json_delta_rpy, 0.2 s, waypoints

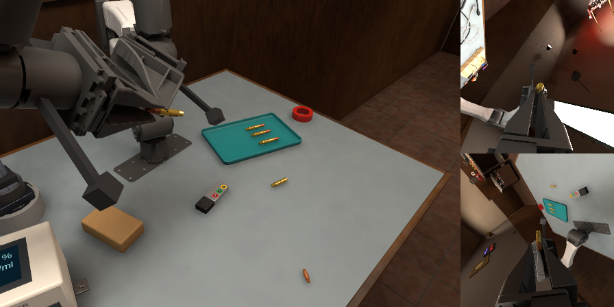R 298 115 307, -3 90 -43, -37 -41 -84, 19. L 286 144 295, 59 -79 15, 33 41 85, 9. Camera 584 -111 527, -46 64 -62, 79 62 5

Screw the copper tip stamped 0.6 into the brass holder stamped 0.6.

{"right": {"position": {"x": -1.4, "y": 0.2, "z": -0.9}, "rotation": {"roll": -3.4, "pitch": -17.0, "yaw": 10.0}}, "left": {"position": {"x": 0.2, "y": 0.2, "z": 0.0}, "grip": 0.06}}
